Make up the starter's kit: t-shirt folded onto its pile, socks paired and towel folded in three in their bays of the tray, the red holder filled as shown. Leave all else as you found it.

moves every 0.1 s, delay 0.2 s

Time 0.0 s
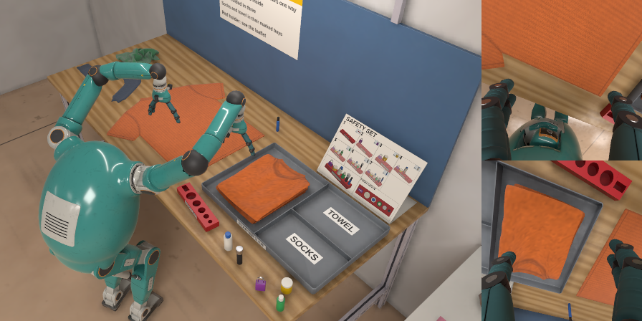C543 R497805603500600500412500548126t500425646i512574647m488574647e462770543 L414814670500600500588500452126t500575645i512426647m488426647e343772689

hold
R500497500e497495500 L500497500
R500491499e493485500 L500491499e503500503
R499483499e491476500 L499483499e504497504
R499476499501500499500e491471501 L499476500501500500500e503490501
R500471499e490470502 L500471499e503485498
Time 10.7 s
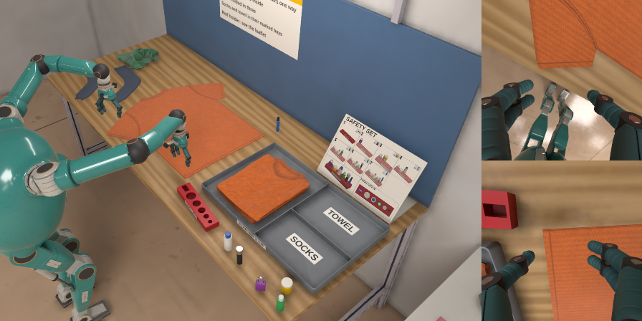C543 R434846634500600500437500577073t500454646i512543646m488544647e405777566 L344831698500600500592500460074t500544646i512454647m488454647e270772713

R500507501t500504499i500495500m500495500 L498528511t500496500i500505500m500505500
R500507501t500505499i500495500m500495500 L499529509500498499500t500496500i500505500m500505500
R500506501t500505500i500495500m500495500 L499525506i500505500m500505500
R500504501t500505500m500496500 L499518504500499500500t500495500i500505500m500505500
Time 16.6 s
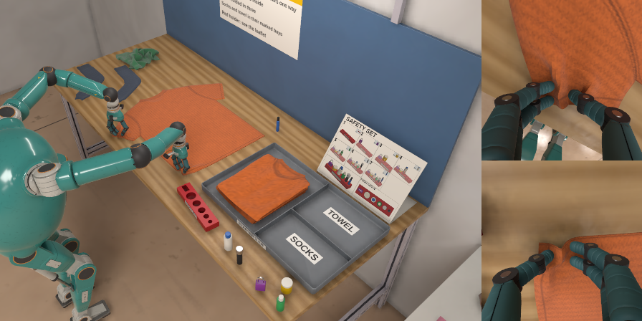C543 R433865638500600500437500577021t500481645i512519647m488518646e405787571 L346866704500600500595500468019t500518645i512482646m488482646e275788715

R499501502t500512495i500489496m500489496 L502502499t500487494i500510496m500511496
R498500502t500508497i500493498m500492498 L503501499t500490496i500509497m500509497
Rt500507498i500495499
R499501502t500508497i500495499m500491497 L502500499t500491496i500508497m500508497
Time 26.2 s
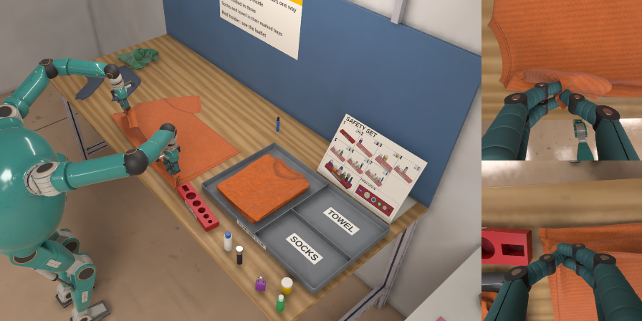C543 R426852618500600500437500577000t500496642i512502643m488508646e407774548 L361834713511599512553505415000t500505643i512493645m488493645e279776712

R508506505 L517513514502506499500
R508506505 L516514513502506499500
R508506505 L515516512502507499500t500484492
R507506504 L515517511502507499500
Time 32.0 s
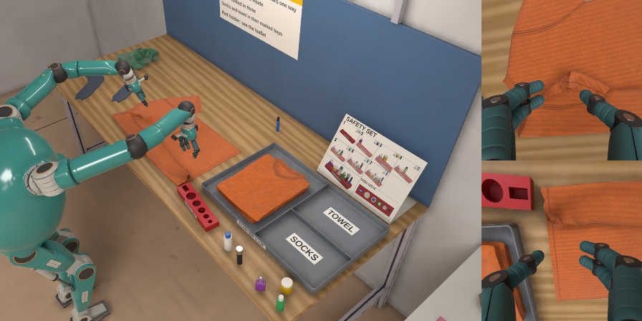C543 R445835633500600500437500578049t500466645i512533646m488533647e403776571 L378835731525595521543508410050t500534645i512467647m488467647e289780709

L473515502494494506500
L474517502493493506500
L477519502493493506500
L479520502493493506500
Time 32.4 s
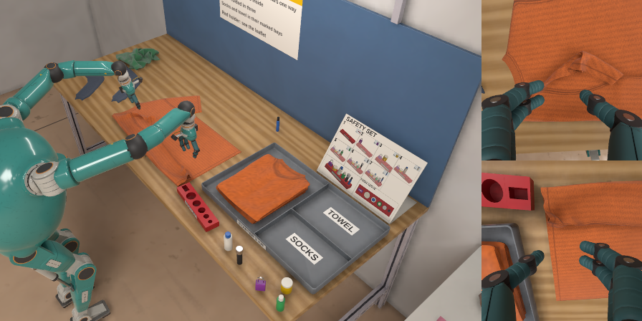C543 R445835633500600500437500578049t500466645i512533646m488533647e403776571 L366841731516598515550505414050t500534645i512467647m488467647e283781711

L481521502493493506500
L484522502494494506500
L487523502494495506500
L489524502495495505500
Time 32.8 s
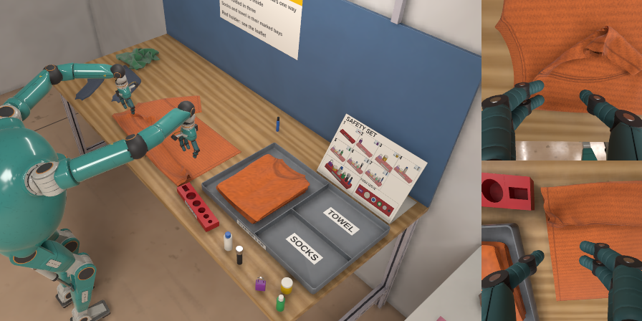C543 R445835633500600500437500578049t500466645i512533646m488533647e403776571 L357850732506600506559501419050t500534645i512467647m488467647e280785713

L492524502
L494523502499499501500
L496518501
L498513501
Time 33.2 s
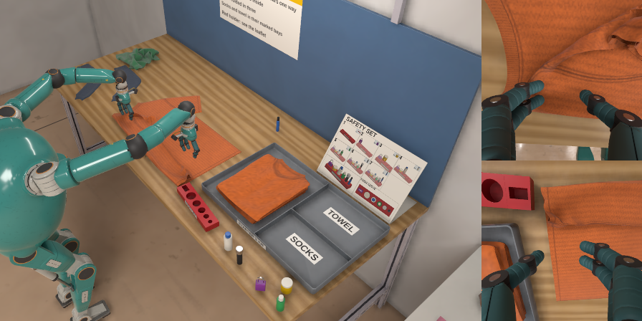C543 R445835633500600500437500578049t500466645i512533646m488533647e403776571 L353860733500600500563500423050t500534645i512467647m488467647e281790713

L499506500
hold
L500500500
hold
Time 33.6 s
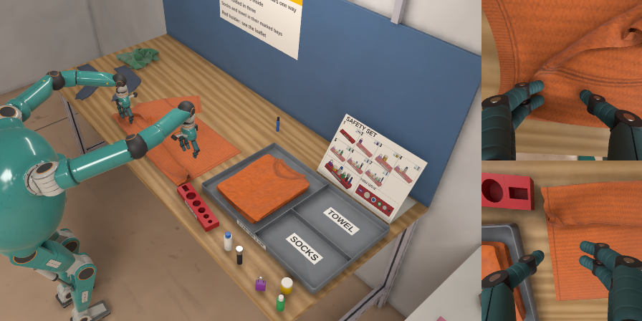C543 R445835633500600500437500578049t500466645i512533646m488533647e403776571 L352865733500600500563500423050t500534645i512467647m488467647e281793713

R500500500
L500502500
L500503500
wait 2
L500502500
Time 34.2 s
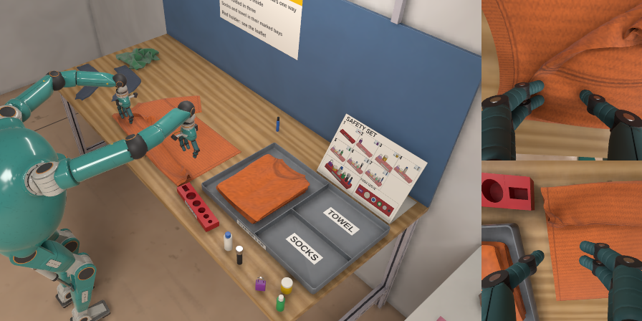C543 R445835633500600500437500578049t500466645i512533646m488533647e403776571 L352865733500600500563500423050t500534645i512468647m488467647e281793713

Li500499500
L500502500m500499500
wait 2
L499502499
L498502498
L496502497
L494502496500500500500e494495502
L494502496
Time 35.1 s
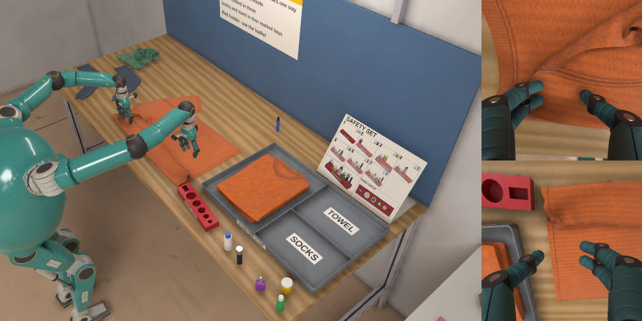C543 R445835633500600500437500578049t500466645i512533646m488533647e403776571 L352866733500600500563500423050t500534645i512467646m488467647e281793713

L494502496
L494502496
L494502496
L496502497i500499501
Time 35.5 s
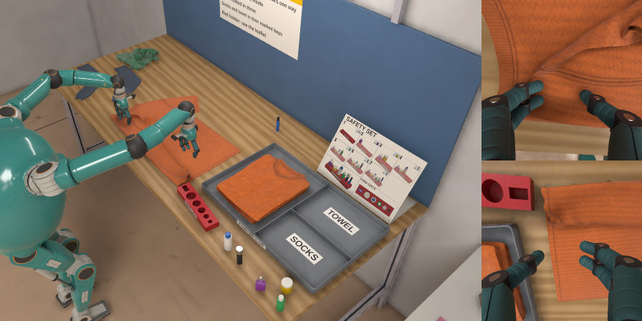C543 R445835633500600500437500578049t500466645i512533646m488533647e403776571 L349866731500600500563500423050t500534645i512467646m488467646e278791714

L497502498t500501501
hold
hold
L499502500
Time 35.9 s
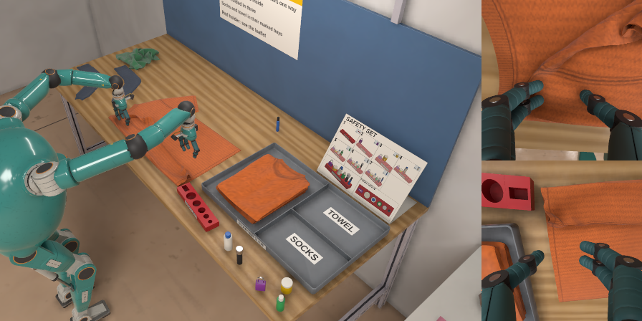C543 R445835633500600500437500578049t500466645i512533646m488533647e403776571 L348865730500600500563500423051t500534646i512467647m488467646e276791715

hold
Rt500502500i500497500m500498500 L499501500t500497500i500503500m500503501
R499501500t500504500i500498500m500497500 L499497500t500495499i500504499m500503500
R498502499t500503500i500497500 L500491500t500489497i500508498m500507498
R497503498t500503500i500497500m500497500 L502484501t500482495i500514497m500513497
R496505498t500509498i500492499m500492499 L504479501t500479493i500516496m500516496
R496506498t500505500i500495500m500495500 L506478501501498498500t500483495i500514497m500514497
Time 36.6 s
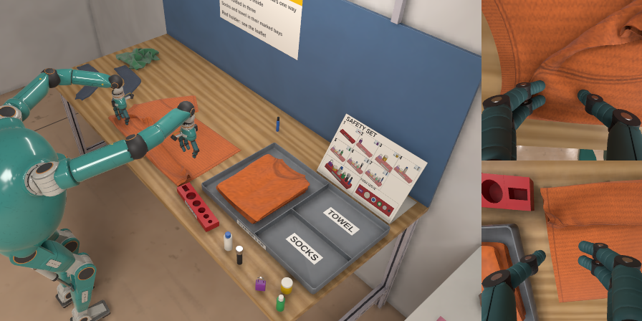C543 R444835633500600500437500578044t500469645i512531646m488530647e403776571 L348864730500600500563500423042t500529645i512470646m488470646e276790715

R496506497t500504500i500496500m500495500 L507479502503496496500t500506504i500498502m500498502
R495506497t500502501i500496501m500497501 L509480503504495494500t500512506m500494504
R495506498t500503500i500497500m500497500 L512481502504494494500
R495506498t500502500 L514482503504494495500m500498501
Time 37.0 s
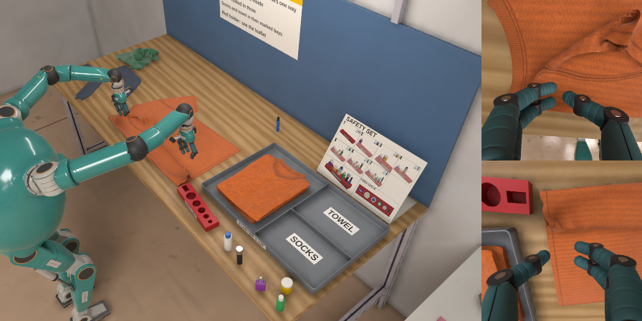C543 R443837632500600500437500577033t500475645i512525646m488525646e404776568 L350854730503600502566500425009t500511640i512485643m488484643e275786715

R496505497t500504499i500497499m500496499 L517483504504495495500
R496505497t500500501i500499500m500499500 L518485504503495495500
R496505498t500499500 L517487504503495495500
R497504499m500501500 L513492504503497496500
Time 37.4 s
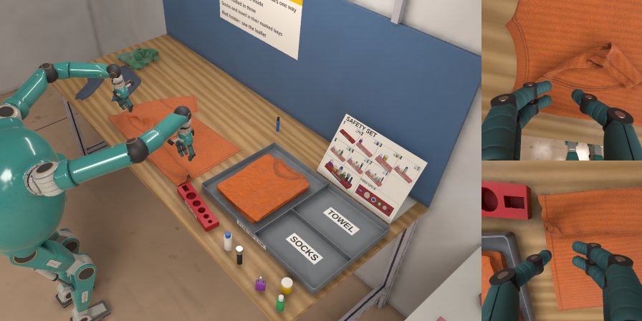C543 R441840631500600500437500578027t500478645i512522646m488522646e405776565 L356846732511599509572498430028t500523645i512478646m488478647e276783714

R498503499t500499500m500501500 L509494503502498498500
L505497501
hold
hold
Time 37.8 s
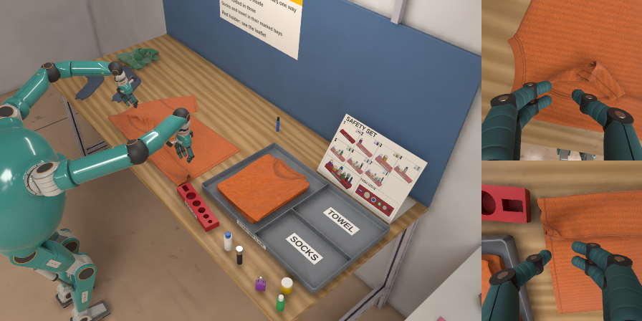C543 R439842630500600500437500577028t500477645i512522646m488521646e405776564 L362842733516598513575496434028t500523645i512478646m488479647e279782713

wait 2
B501500500
B506500500
B517500500
B529500500
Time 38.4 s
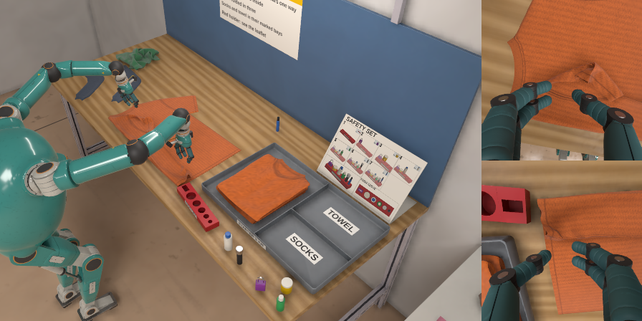C543 R439842630500600500437500577028t500477645i512522646m488522646e405776564 L363842733516598513575497434028t500523645i512478646m488479647e280782713

B540500500
B548499500
B555499500
B561500500
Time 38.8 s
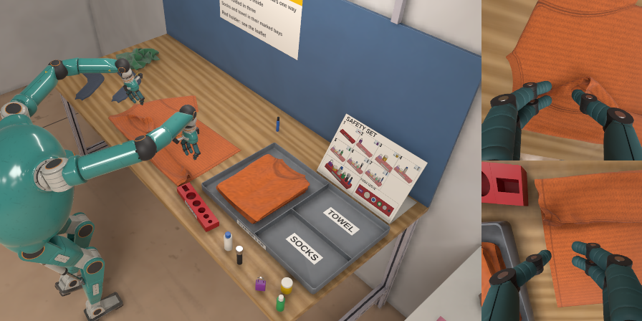C543 R448842637500600500437500577028t500477645i512522646m488522646e414776571 L372842741516598513575497434028t500523645i512478646m488479647e288782720

B564500500
B564500500
B562500501
B558500501
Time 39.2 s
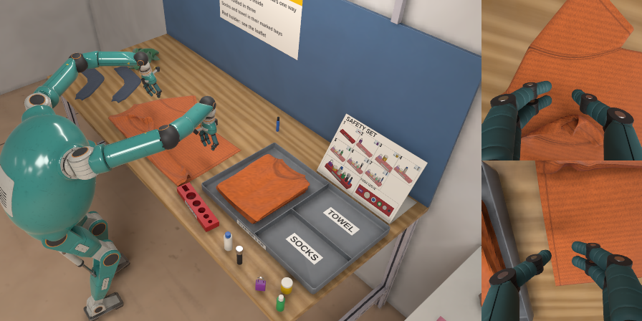C543 R469842654500600500437500577028t500477645i512522646m488522646e435776588 L392842757516598513575497434028t500523645i512478646m488479647e309782737

B551500500
B543500500
B534500500
B523500500
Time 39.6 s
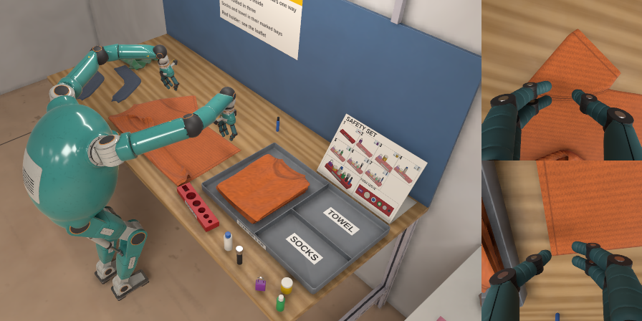C543 R489842671500600500437500577028t500477645i512522646m488522646e455776604 L412842774516598513575497434028t500523645i512478646m488479647e329782753

B512500500
hold
R498498499
hold
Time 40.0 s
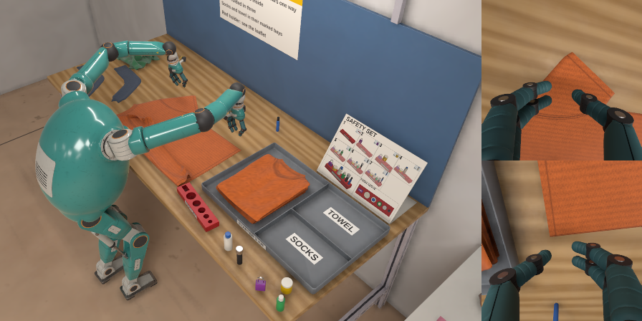C543 R498842678500600500437500577028t500477645i512522646m488522646e463776611 L421842781516598513575497434028t500523645i512478646m488479647e337782760

hold
hold
hold
hold
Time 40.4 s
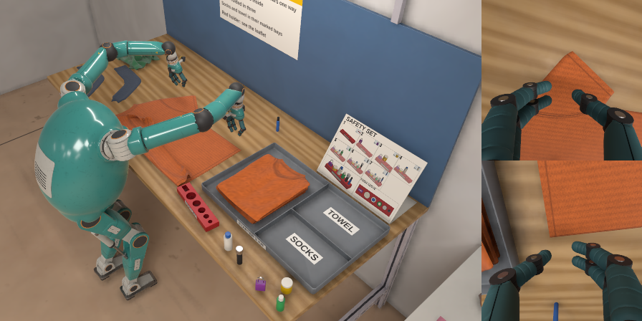C543 R497842678500600500437500577028t500477645i512522646m488522646e463776611 L420842781516598513575497434028t500523645i512478646m488479647e337782760

R499504499 L504503501500500501500
R498509499500499500500 L510507503500499502500
R498515498 L515513504499499502500
R497518498500498500500 L518516505499499503500
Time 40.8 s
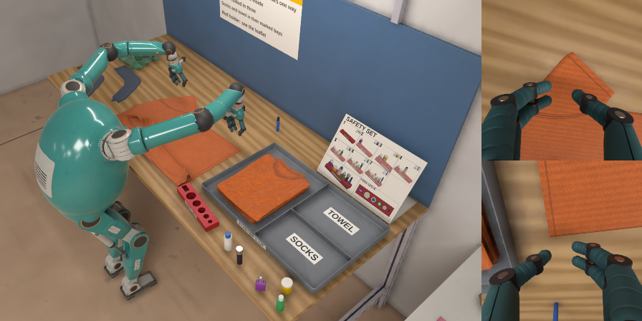C543 R497842678500600500437500577028t500477645i512522646m488522646e463776611 L421842781515598513575497434028t500523645i512478646m488479647e338782760

R497521498500498500500 L518518505500499503500
R497522498500498500500 L516520504500498503500
R498522498500498500500 L512522503500498504500
R498521499500498500500 L509522503500499503500
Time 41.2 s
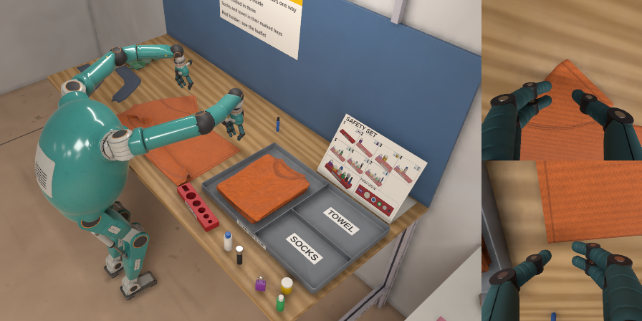C543 R496850677500600500435500576028t500477645i512522646m488522646e464779610 L428849783511599512577499436028t500523645i512478646m488479647e350787755

R498520499 L506522503500499502500
R499518499 L504520502
R500514500 L503516501
R500509500 L501511501
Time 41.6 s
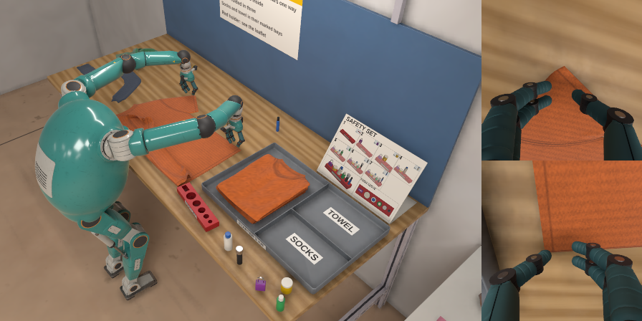C543 R495859676500600500433500574028t500477645i512522646m488522646e465784610 L432859784506599511578503438028t500523645i512478646m488479647e360793749

R499505500 L500506500
hold
R500500500
hold
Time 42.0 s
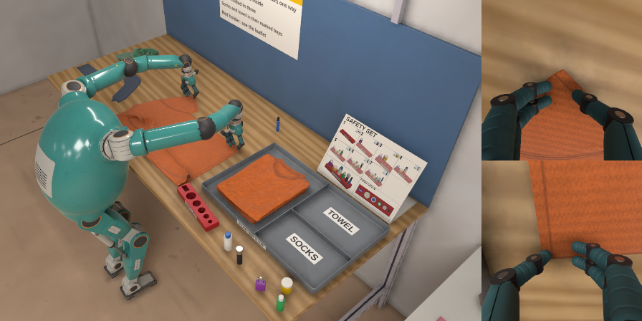C543 R495864676500600500433500574028t500477645i512522646m488522646e465786611 L433864784506599512578503438028t500523645i512478646m488479647e362797747

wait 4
L499499500
hold
L500500500
hold
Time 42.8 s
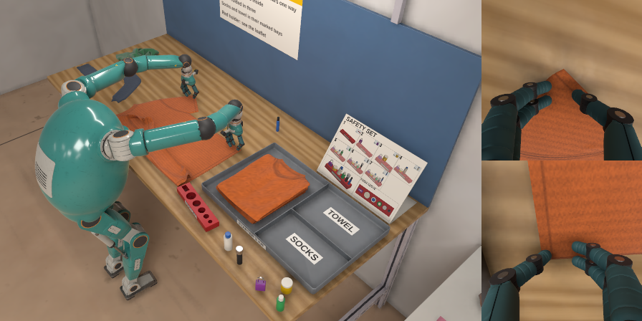C543 R495864676500600500433500574028t500477645i512522646m488522646e465786611 L433864785506599512578503438028t500523645i512478646m488479647e362796747

R500501500 L500501499
R500503500 L500503499
R500503500 L500504500
hold
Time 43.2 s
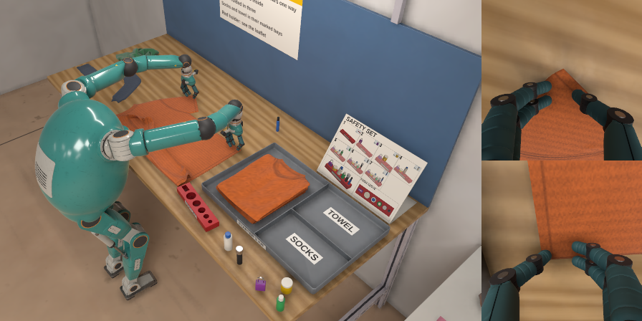C543 R495864676500600500433500574028t500477645i512522646m488522646e465786611 L433864784506599512578503438028t500523645i512478646m488479647e361796748

hold
hold
R500502500 L500502500
R500503500 L500503500
R500503500 L500503500
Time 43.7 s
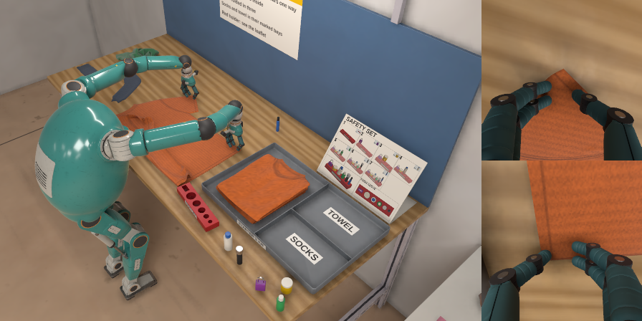C543 R495865676500600500433500574028t500477645i512522646m488522646e465787611 L433865784506599512578503438028t500523645i512478646m488479647e362797747

hold
hold
R500503500 L500502500
L500504500
Lm500499500
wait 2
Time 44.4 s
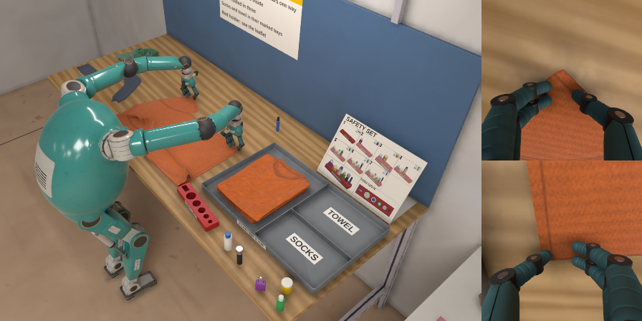C543 R495865676500600500433500574028t500477645i512522646m488522646e465787611 L433866784506599512578503438027t500522645i512478646m488479646e362798747

R500504500t500502500i500499500m500499500 L500504501t500499500m500501500
R499504501t500506499i500496499m500495499 Lt500495498i500504499m500504499
Rt500512496i500491497m500491497 Lt500489496i500508498m500509498
Rt500516494i500487496m500487496 Lt500484494i500513496m500513496
Rt500512496
Ri500493499m500494499 Lt500492497i500507498m500507498
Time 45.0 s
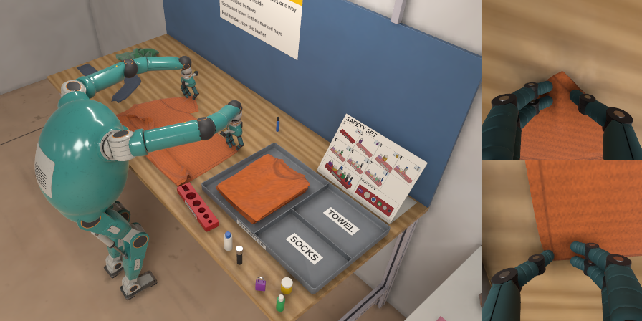C543 R495865677500600500433500574019t500483644i512519645m488518646e465787611 L433866784506599512578503438020t500518643i512481645m488482645e362798747

R500500500t500501501 Lt500497500i500503500m500503500
Ri500498501m500499501 Lt500499501m500502501
R499501501t500499502i500499501
Rt500501501i500498501m500498501 Lt500497500i500503500m500503500
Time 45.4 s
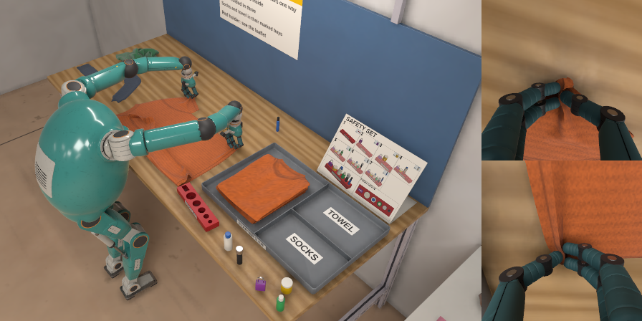C543 R494866677500600500433500574000t500493641i512510643m488509643e465787611 L433867784506599512578503438000t500507640i512490643m488491643e362798747

Rm500498500
R499501501t500503500i500497500m500497500 Lt500495498i500505499m500504499
Rm500496499 Lt500494498m500505499
Rm500497499
Rt500504499i500497499m500496499 Lt500492497i500506498m500507498
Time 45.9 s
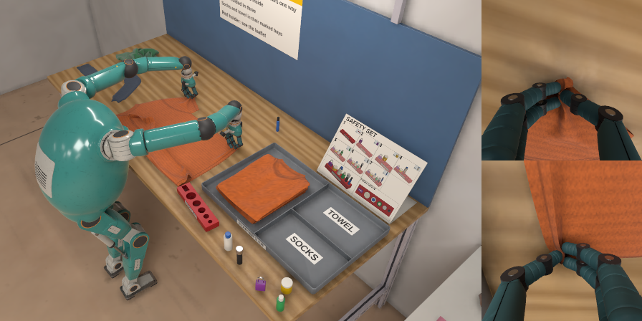C543 R494866677500600500433500574000t500493642i512508644m488508645e465787611 L433867784506599512578503438000t500506641i512491644m488492643e362798747

R499502501i500496499 Lt500491496i500508497
Rt500506497i500494498m500494498 Lt500489495i500510497m500510497
Rt500513494i500489496m500488495 Lt500487494i500511496m500511496
Rt500515492i500487495m500487494 Lt500487493i500511495m500512495
Rt500515492m500487494 Lt500486493i500512495m500512495
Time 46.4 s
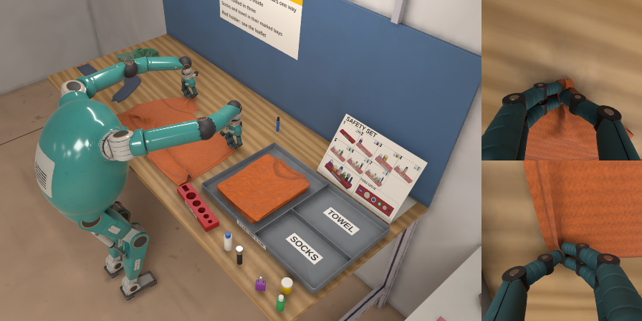C543 R494865677500600500433500574000t500493643i512507645m488507645e465787612 L433866784506599512578503438000t500505642i512493645m488493644e362798747

Rt500515492i500487494m500487494
Rt500516492
Lm500513495
Lt500486492
Rm500486494 Li500512494
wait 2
R500500500t500516491i500487494 L500500500
R500498500 L500497500
R500495500 L500493500t500485492
R500491499 L499489499m500513494
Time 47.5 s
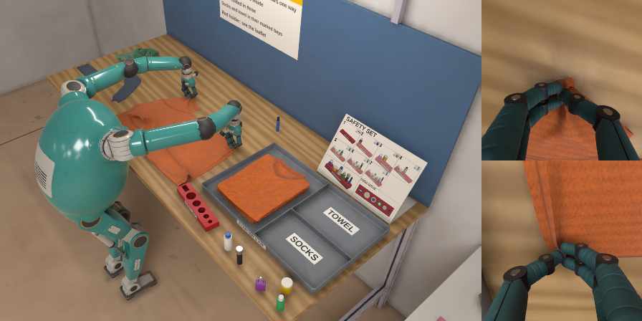C543 R494865677500600500433500574000t500494643i512506645m488507645e465787611 L433866784506599512578503438000t500505642i512493645m488493645e362798747

R500490498 L498488498
R500491498 L498488498i500513494
R500491497 L498488498
R499491497 L497489497
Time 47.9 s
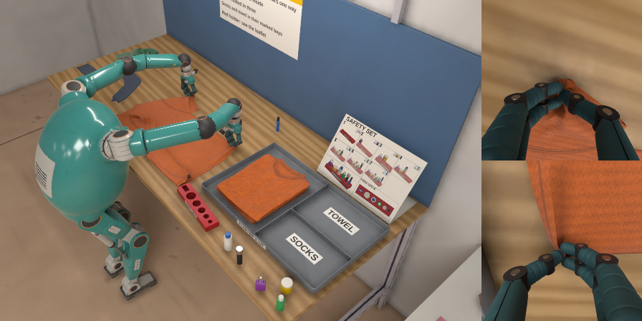C543 R494862677500600500433500574000t500494643i512506645m488506645e465785610 L432862784506599512578503438000t500505642i512493645m488493645e360795749

R499492496 L496490497
R499493496 L497491497
R499495497 L498493498
R500497498 L498496499
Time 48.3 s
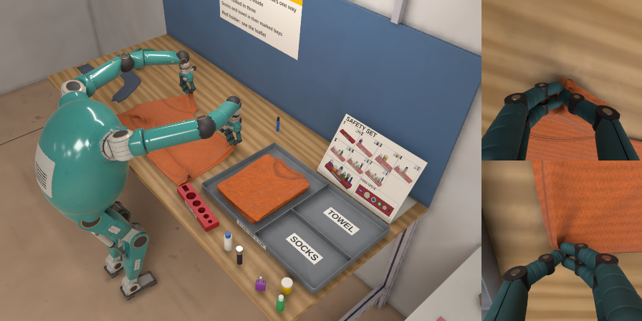C543 R493858675500600500433500574000t500494643i512506645m488506645e465783608 L431857783506599512578503438000t500505642i512493645m488493645e357792751

L499498499
R500499499
L500500500
hold
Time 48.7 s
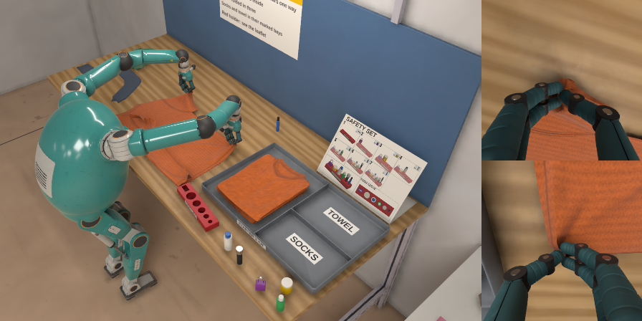C543 R493857674500600500433500574000t500494643i512506645m488506645e465782607 L430855782506599512578503438000t500505642i512493645m488493645e356790752

hold
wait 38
R500499500 L499496499
R499496499 L498491498500501500500
R498493498501500499500 L496486497
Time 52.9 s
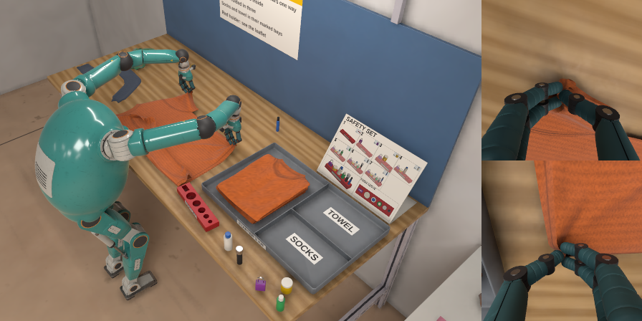C543 R493856674500600500433500574000t500494643i512506645m488506645e465782607 L430855782506599512578503438000t500505642i512493645m488493645e356790752

R497492497 L494483496499501500500
R496491497501500499500 L493480494499502500500
R496491496501501499500 L492478493499502501500
R495491495501501499500 L490479491499502501500
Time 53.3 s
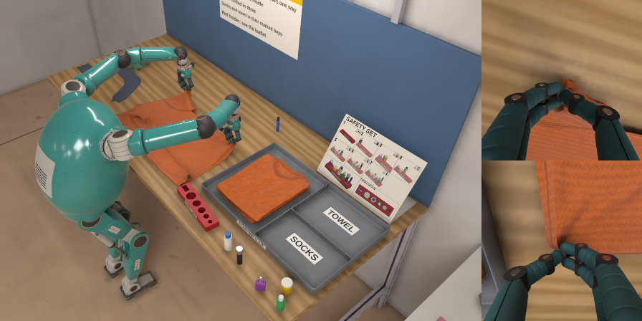C543 R492854673501600501433500574000t500494643i512506645m488506645e465780605 L429849781506599511577503437000t500505642i512493645m488493645e353787753

R494492494501500499500 L489481490499502501500
R493492495501500499500 L488481489499502500500
R494492494501500499500 L487482488499502501500
R493493493501500499500 L485483488499502501500
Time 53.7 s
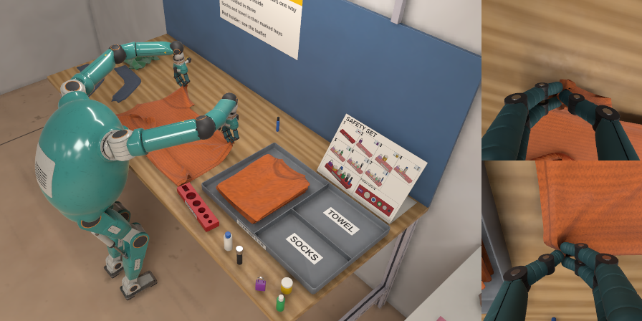C543 R490850671503600503433500575000t500494643i512506645m488506645e465777600 L424840777505599510575503434000t500505642i512493645m488493645e348782756

R492494492501501499500 L485484487499502501500
R492494493501501499500 L484486486
R492495492501500499500e498491489 L483488486499502501500
R491496492501500499500 L483489486498502501500
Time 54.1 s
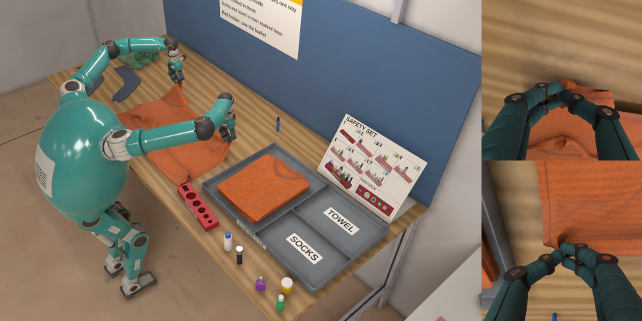C543 R487847669505600504434500575000t500494643i512506645m488506645e465774595 L418832772505599509573503432000t500505642i512493645m488493645e340777758

R491496491501500499500 L482490484498502500500
R491498491501500499500 L481492483499502500500
R490498491501501499500 L481493484499502501500
R490498491501501499500 L481495484e483493502
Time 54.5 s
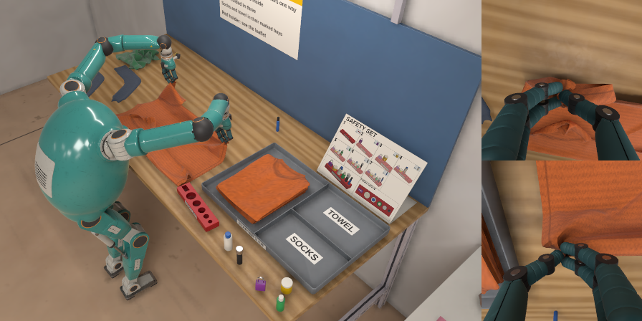C543 R483845665507600506434500575000t500494643i512506645m488506645e464771590 L410828765505600507571502430000t500505642i512493645m488493645e332774760

R490499491501500499500 L481497483499502501500e484492501
R490500490501500499500 L480499482499502501500
R490500491501500499500 L480499483499502501500
R490504490500500499500 L479504483498502501500
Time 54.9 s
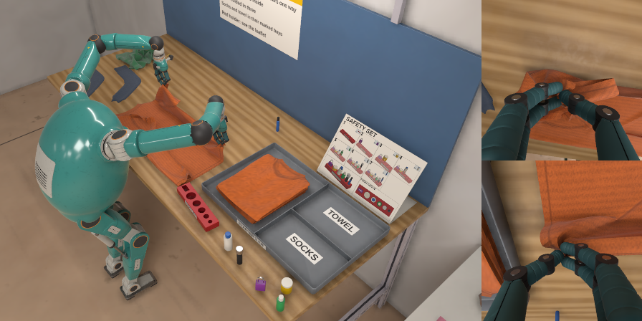C543 R479845661509599508435500576000t500494643i512506645m488506645e463771584 L401826758504600507569502428000t500505642i512493645m488493645e324771761

R490502491501500499500 L480503483
R490503491501500499500 L481505483499502501500
R490504490501501499500 L481507483
R490505490501501499500 L481508483499502501500
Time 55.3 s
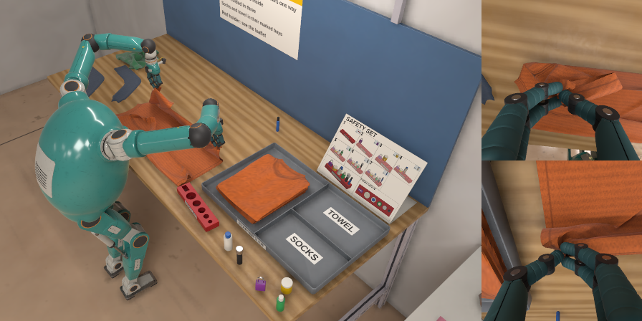C543 R475845657511599509435500576000t500494643i512506645m488506645e462770579 L392826750504600505567501426000t500505642i512493645m488493645e316770762

R490505491501500499500 L481509483499502501500
R491506491501500499500 L481511484499502501500
R492507491 L482513484499502500500
R492508491501501499500 L483515485499502500500
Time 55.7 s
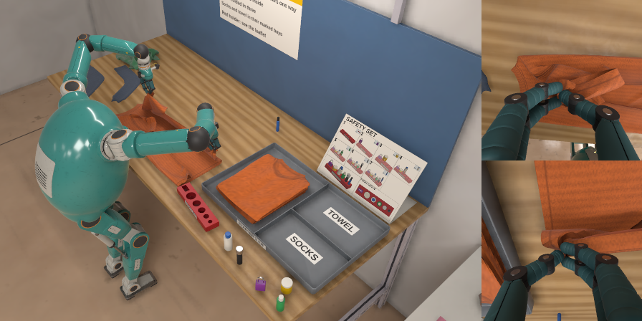C543 R470847653513599511435500576000t500494643i512506645m488506645e461770574 L384830742503600504565502424000t500505642i512493645m488493645e310771762

R491508492501501498500 L483516486499502501500
R492508492 L484517487499502501500
R492509493501500499500 L485518487499502501500e492502500
R493509493501500499500e498500495 L486519487499502501500e493501501
